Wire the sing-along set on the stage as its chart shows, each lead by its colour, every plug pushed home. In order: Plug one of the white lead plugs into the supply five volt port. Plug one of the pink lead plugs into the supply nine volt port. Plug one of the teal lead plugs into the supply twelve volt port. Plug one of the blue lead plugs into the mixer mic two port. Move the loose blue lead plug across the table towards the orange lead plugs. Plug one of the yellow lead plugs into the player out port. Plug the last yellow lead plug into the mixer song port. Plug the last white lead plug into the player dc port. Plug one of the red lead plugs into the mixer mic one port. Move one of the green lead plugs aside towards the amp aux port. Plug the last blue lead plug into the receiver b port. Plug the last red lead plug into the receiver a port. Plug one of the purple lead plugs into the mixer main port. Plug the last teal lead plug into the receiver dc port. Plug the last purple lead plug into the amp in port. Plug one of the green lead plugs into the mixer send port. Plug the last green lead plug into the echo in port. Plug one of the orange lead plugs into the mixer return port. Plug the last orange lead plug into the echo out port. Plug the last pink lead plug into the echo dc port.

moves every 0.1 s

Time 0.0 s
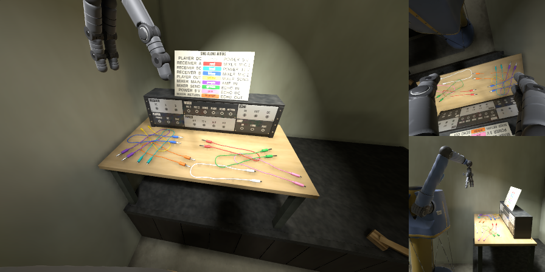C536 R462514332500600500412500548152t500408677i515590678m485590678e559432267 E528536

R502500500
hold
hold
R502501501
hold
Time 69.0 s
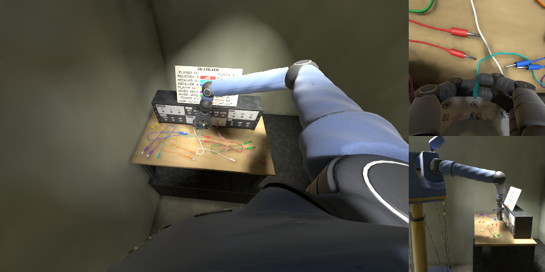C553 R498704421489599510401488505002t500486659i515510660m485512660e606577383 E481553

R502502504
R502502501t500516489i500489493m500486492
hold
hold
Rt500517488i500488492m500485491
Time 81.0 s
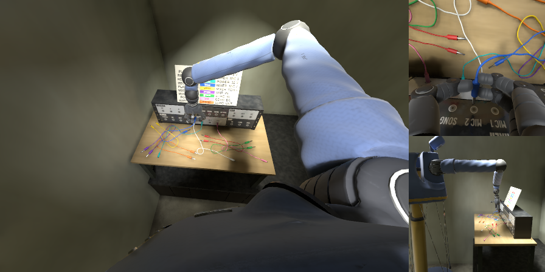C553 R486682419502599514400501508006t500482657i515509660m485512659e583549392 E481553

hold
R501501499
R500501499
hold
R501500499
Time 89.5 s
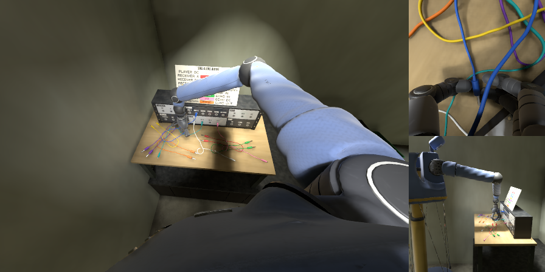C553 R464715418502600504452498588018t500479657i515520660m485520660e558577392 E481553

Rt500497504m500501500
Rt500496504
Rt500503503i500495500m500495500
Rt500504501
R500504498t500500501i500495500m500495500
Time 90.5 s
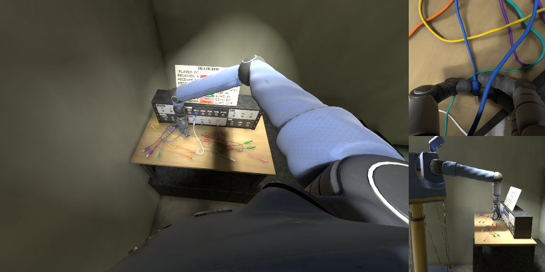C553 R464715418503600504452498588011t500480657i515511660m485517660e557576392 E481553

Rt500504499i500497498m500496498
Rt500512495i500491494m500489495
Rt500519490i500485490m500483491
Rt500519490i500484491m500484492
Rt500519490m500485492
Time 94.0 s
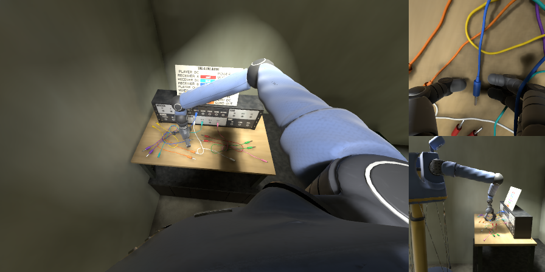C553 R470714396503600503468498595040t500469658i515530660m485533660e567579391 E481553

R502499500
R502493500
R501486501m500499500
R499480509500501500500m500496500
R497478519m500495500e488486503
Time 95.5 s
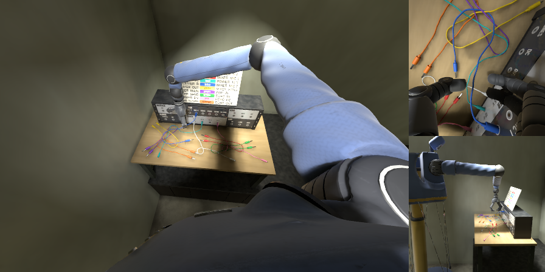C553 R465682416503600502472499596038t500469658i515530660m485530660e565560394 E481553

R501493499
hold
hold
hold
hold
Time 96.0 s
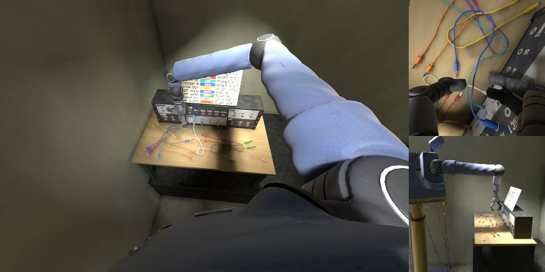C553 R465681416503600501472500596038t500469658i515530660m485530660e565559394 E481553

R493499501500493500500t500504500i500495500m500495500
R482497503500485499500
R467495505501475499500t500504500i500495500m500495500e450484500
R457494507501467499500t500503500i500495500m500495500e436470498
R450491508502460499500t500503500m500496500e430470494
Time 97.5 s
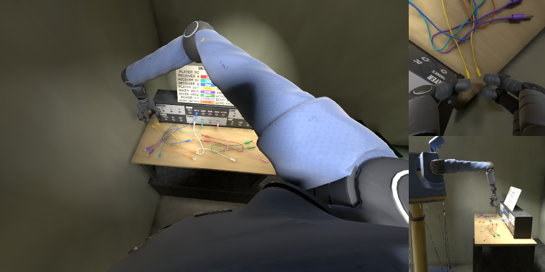C553 R405686427495599509416501446020t500478658i515521660m485520660e503546382 E481553

R499534500501485501500e484531492
R502523499500492501500
R502513499500495501500
R502506499
hold
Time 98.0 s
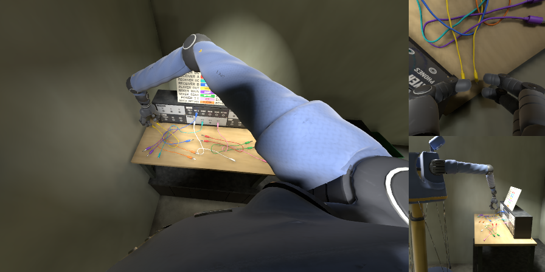C553 R404695427493599508423500436020t500478658i515521660m485521660e501555381 E481553

hold
hold
hold
hold
R503500499
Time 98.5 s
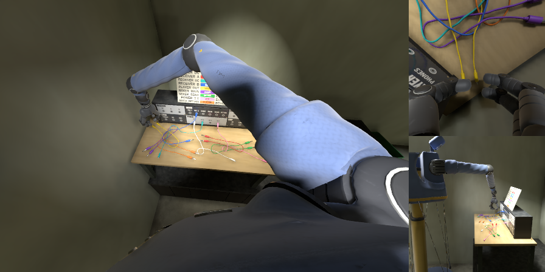C553 R404695427493599508423500436020t500478658i515521660m485521660e501555381 E481553

hold
hold
hold
R499508502501502499500e482519490
R497518504502504498500e473533487
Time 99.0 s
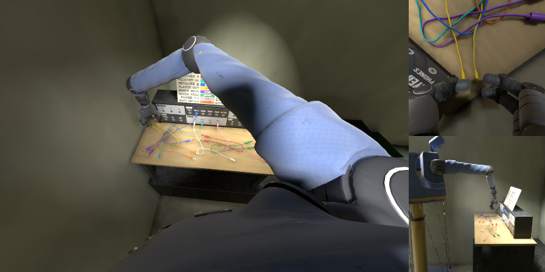C553 R404697428494599509422501437020t500478658i515521660m485521660e501556381 E481553

R496532506502506496500e462546478
R494538508503507496500e456553471
R496538504502505497500e461550471
R500529501502503498500
R503518499
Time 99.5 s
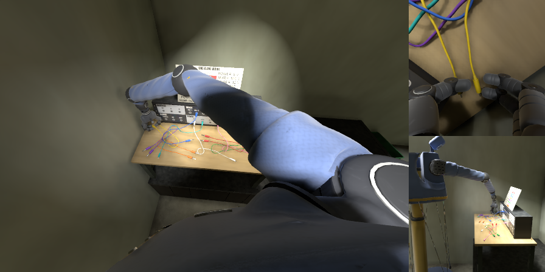C553 R402714430501599512417507444020t500478658i515521660m485521660e490576373 E481553

R503508499
hold
hold
hold
hold
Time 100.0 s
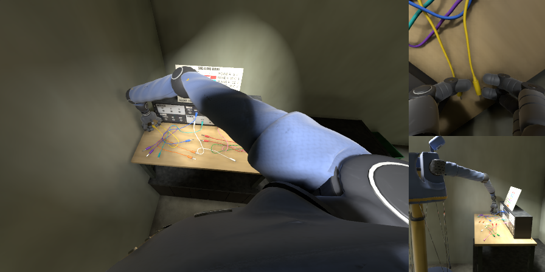C553 R402714431501599512417508445020t500478658i515520659m485521660e488577372 E481553

hold
Ri500501501
Rt500505500i500496501m500495500
hold
Rt500505500i500496500m500495499
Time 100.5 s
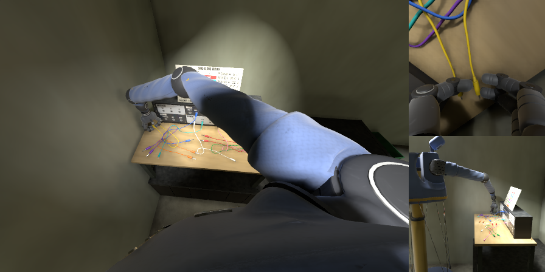C553 R402714431501599513417508445012t500482658i515517660m485517660e488577372 E481553

Rt500503500i500495500m500495500
Rt500503500i500495500m500495500
Rt500503500i500495500m500495500
Rt500499500i500495500m500500499
Ri500495500m500501500
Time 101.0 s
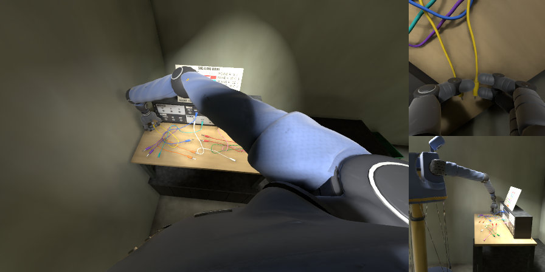C553 R402715431501599513417508445005t500484658i515510660m485513660e488577372 E481553

Rt500499500i500501500m500499500
Rt500504499i500500499m500497499
hold
hold
Ri500499500m500497499
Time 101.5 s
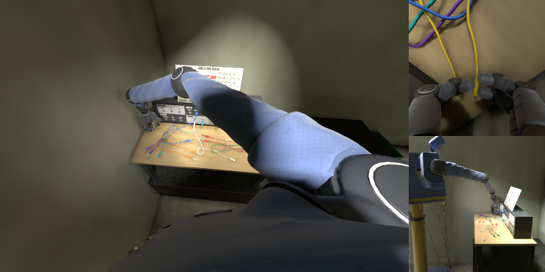C553 R402715431501599513417508445004t500485658i515510659m485512660e488577372 E481553

hold
hold
R503495497
R505487496
R510474494500503501500t500504498i500497499m500496498
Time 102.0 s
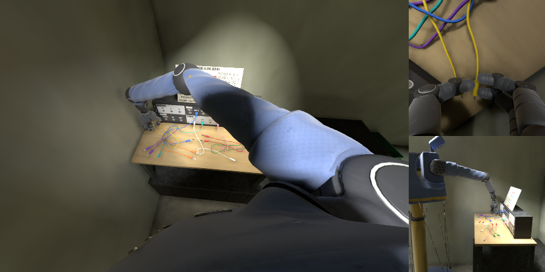C553 R403711430501599513417508445003t500485658i515510660m485512660e491575374 E481553

R516463491499506501500
R529464490498510501500t500505498i500496499m500495498
R542471490498515501500t500505497i500496498e535480518
R551484491497520501500t500506497m500494498
R555492492497522502500t500507496i500495497m500493497
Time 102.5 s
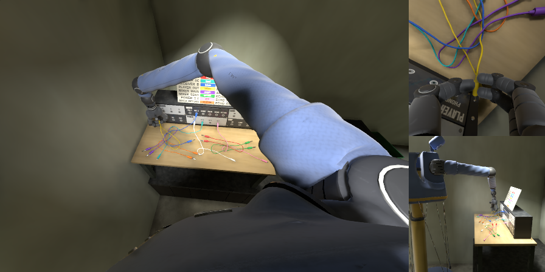C553 R421697425501599511405504468003t500485659i515509660m485511661e513563386 E481553

R558498493497523502500
R558499494497523502500e546505512
R553503496498521502500t500508495i500494497m500492496e541506508
R550508499498518502500e538508505
R540513503498512501500t500509495e524512502
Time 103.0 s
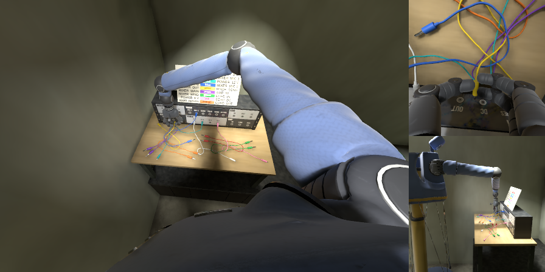C553 R448698423500600507400500505003t500485659i515509660m485511661e543564393 E481553

R529517505499507500500e510513500
R518515506t500510494i500493496m500491495
R510508504500501500500
R506504501t500511493i500492495
Rm500490494
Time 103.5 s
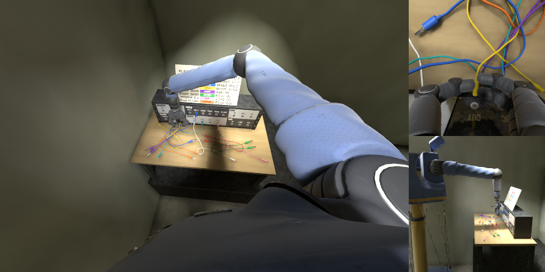C553 R455702425501600507400500509003t500485659i515509660m485511661e550567393 E481553

hold
Rt500512493i500491495m500489494
hold
R501501501t500513491i500490494m500488493
R502502504499498500500
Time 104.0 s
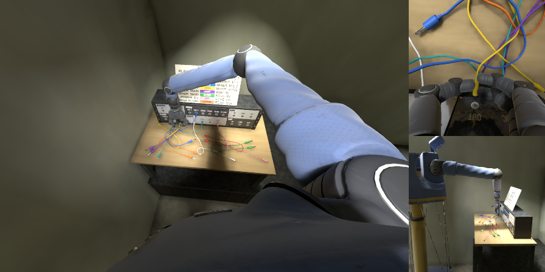C553 R455703426501600507400500509003t500485659i515509660m485511661e550567393 E481553

R502502507499497500500
R502502507t500515491i500489494m500487493
R502501506500499501500
R502500505
R502499506t500516489i500488492m500486491
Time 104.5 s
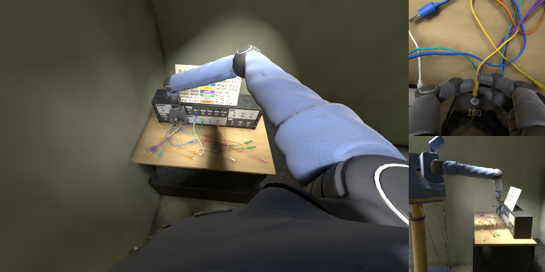C553 R455703429500600506400500506002t500486659i515509660m485512661e550568393 E481553

R502498508
R502498511
R503498513
R502499511t500517488i500487492m500485491
R502499511
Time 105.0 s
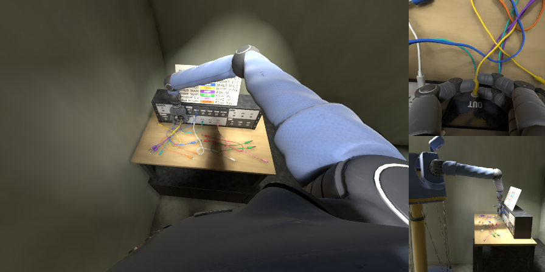C553 R456702433500600505400500506002t500485659i515509660m485511660e549568393 E481553

R502500509t500518487i500486491m500484491
R502499508
hold
Rt500519486i500485490m500483490
hold
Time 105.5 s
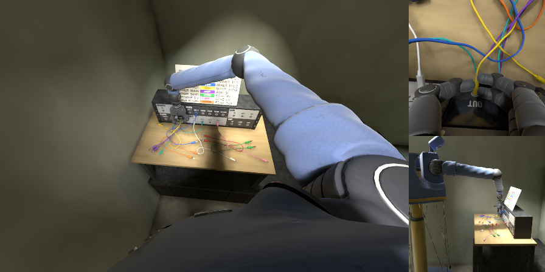C553 R455702434500600506400500506002t500485659i515509660m485511660e548568393 E481553

R502500507t500515490i500489493m500487493
R502500503t500504497i500497498m500496498
R502500500t500499500i500501500m500501500
R501501499t500497500i500502500m500502500
Rt500496500i500504500m500504500
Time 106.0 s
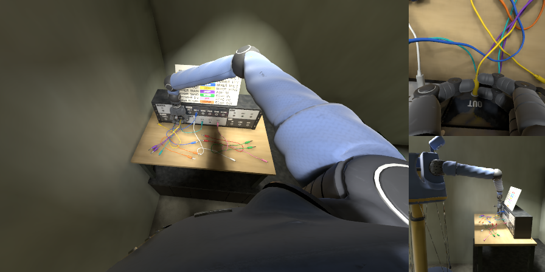C553 R455703434500600506400500506006t500484659i515511660m485513660e549568393 E481553

Rt500495500i500506500m500505500
R502498499t500493500i500510500m500508500
R501491496t500496500
R500483491e494488500
R496473483500498500500e493482501
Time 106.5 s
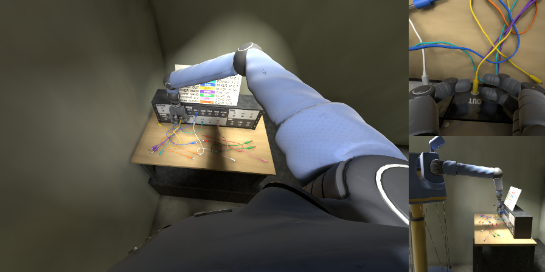C553 R455699432500600506400499506021t500477659i515521660m485521660e550566393 E481553

R490466476500494500500e491479501
R479468474499489500500e478480500
R468475479498484499500
R458489491497480499500
R451501503496478499500
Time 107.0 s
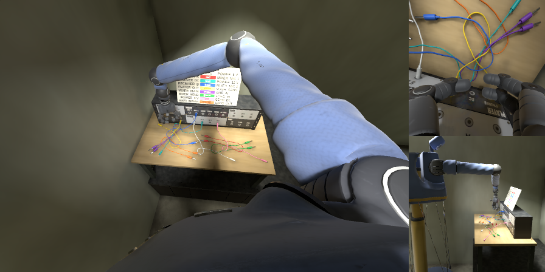C553 R439686423499600503402500479021t500477659i515521660m485521661e541556393 E481553

R454513509496479499500
R462519510498482500500
R477524508500488500500
R490523505500493500500
R498517502e475513491
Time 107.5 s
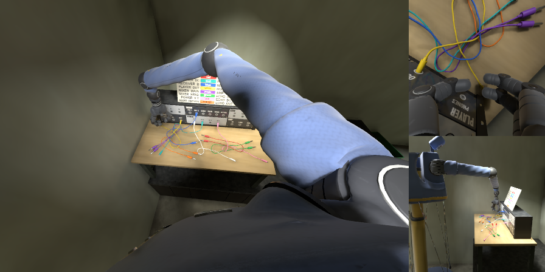C553 R425696426501600499410500457021t500477659i515521660m485521661e518563387 E481553

R500510501501499501500e481507494
R501505500
hold
hold
R501502499
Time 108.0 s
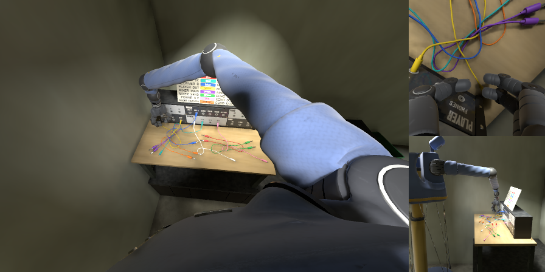C553 R424698427500600500410500456021t500477659i515521660m485521661e517564387 E481553

R502508500
R503515501
R504526502
R504533503500501500500
R503532501
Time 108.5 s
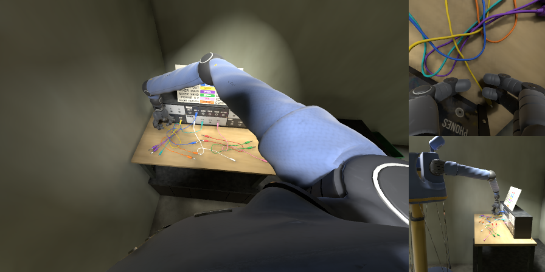C553 R425710428500600499410500456021t500477659i515521660m485521661e514571385 E481553

R502525500
R502514499
R502507499
hold
hold
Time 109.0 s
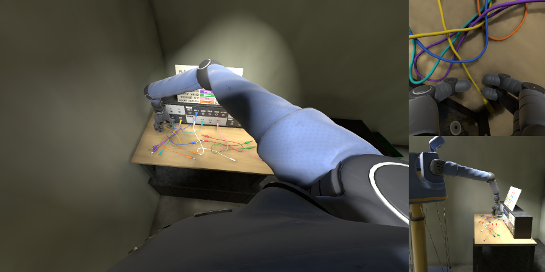C553 R425715429500600500410500456021t500477658i515521660m485521660e512576384 E481553

Rt500506500i500495500m500495500
hold
Rt500505500i500495500m500495500
Rt500503500i500495500m500495500
hold
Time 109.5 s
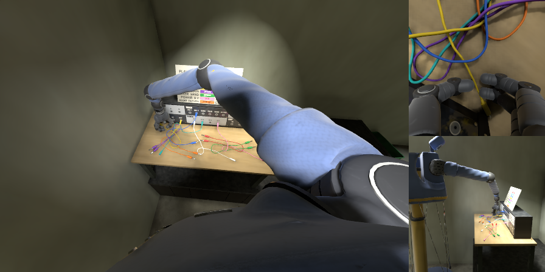C553 R424715429500600500410500456008t500484658i515515659m485515659e512576384 E481553

Rt500502501i500496501m500496501
Rt500503501i500496501m500496501
Rt500503501i500496501m500496501
Rt500504500i500495500m500495500
Rt500504500i500495500m500495500
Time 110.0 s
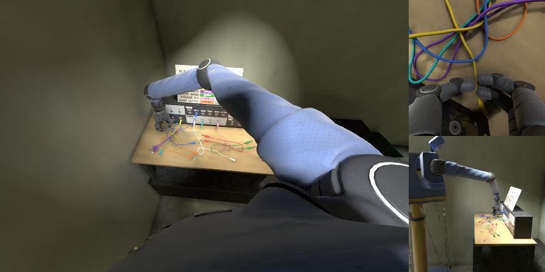C553 R424715429500600500410500456000t500488658i515508660m485509660e512576384 E481553

Rt500504500i500495500m500495500
Rt500504500i500495500m500495500
Rt500501500m500495500
Rt500507495i500494496m500494496
Rt500515490i500488492m500488492
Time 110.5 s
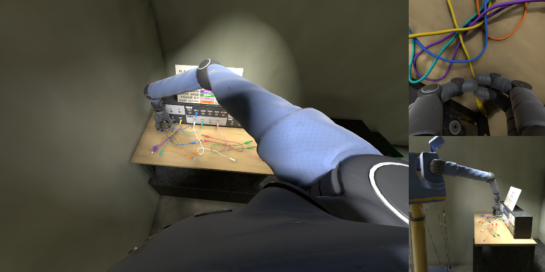C553 R424715429500600500410500456000t500489658i515505660m485506660e512576384 E481553

Rt500521485i500483489m500483489
Ri500484490m500484490
hold
R502503499
hold
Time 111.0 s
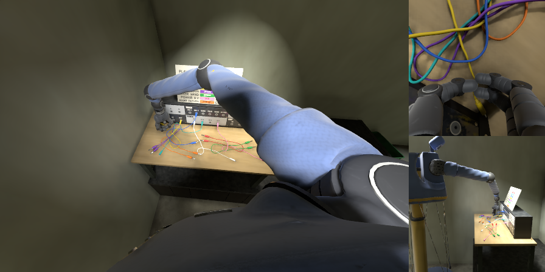C553 R425715429500600500410500456000t500490658i515505660m485505659e512576384 E481553

hold
R501502495500498500500
R500502489500495500500
R498501482500491500500
R496500477501488500500
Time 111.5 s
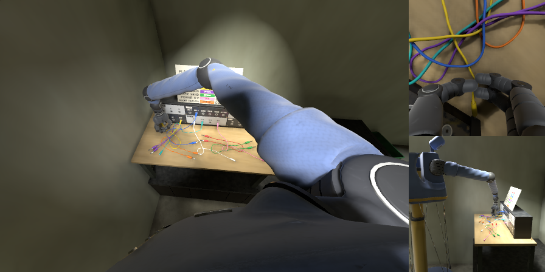C553 R424715425500600500413500450000t500490658i515505660m485505659e513575384 E481553

R493500474500487500500e484495495
R491500475500486500500e481493493
R489500478500486500500e478498492
R490500482500488500500e479501492
R493500486500491500500e482500492
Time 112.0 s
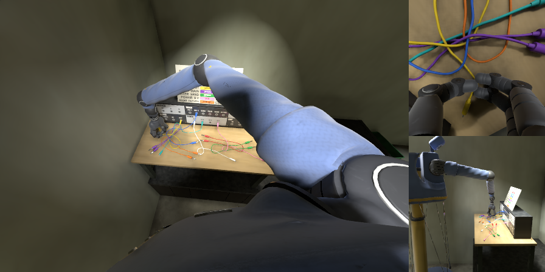C553 R418715413500600500429501430000t500490658i515505660m485505659e510571384 E481553

R496500490500494500500
hold
hold
hold
R501500499
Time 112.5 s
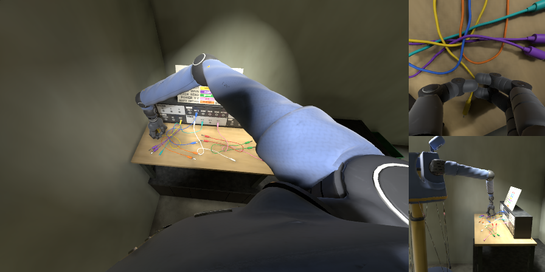C553 R417715411500600500431501427000t500490658i515505660m485505659e508571383 E481553

R501500499
hold
hold
R501500499
hold
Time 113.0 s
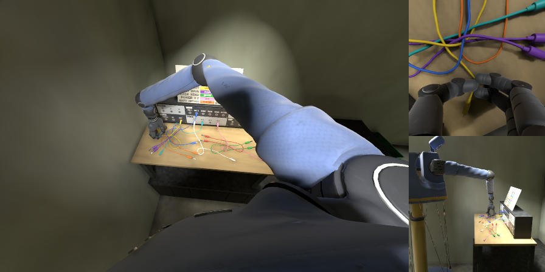C553 R417715411500600500431501427000t500490658i515505660m485505659e508571383 E481553

hold
hold
Rt500517487i500486490m500487491
Rt500506494i500497496m500498496
Rt500492499i500511500m500511500
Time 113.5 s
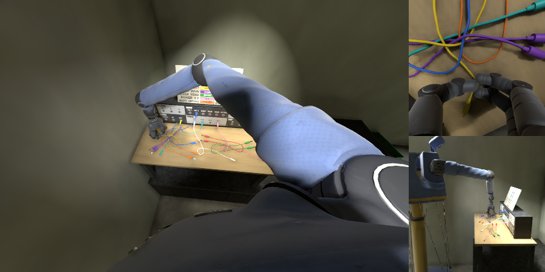C553 R417715411500600500431501427000t500490658i515506659m485505659e508571383 E481553

Rt500487501i500515501m500516501
Rt500485502i500517502m500517502
Rt500493501i500508501m500509501
Rm500503500
hold
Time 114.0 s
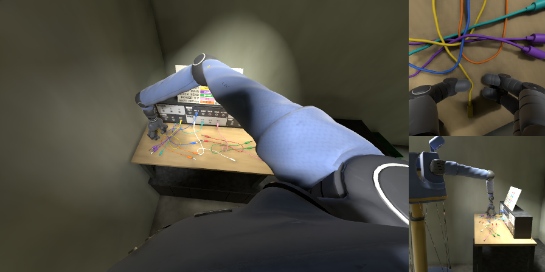C553 R417715411500600500431501427022t500477658i515522660m485522660e508571383 E481553

Rm500499500
hold
hold
hold
hold
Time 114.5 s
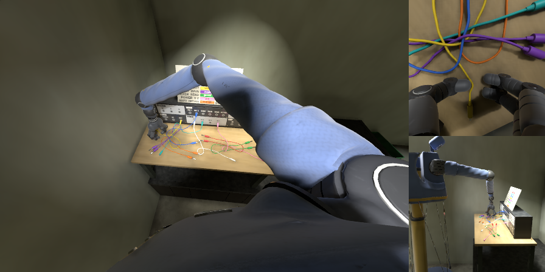C553 R417715411500600500431501427022t500477658i515522660m485521660e508571383 E481553

hold
R501497499
R501490499
R500480502500501501500
R498471507500503501500
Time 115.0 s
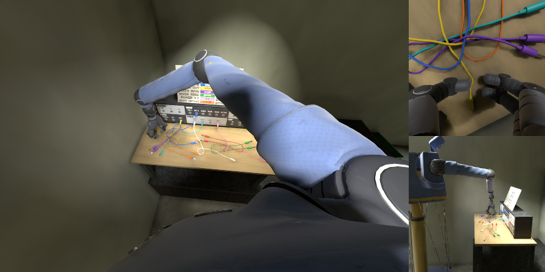C553 R416709412500600501430500428022t500477658i515522660m485521660e510568384 E481553

R493470515501506501500
R486476523502509502500
R484484526502510503500
R487490523502510502500
R491493518502508501500
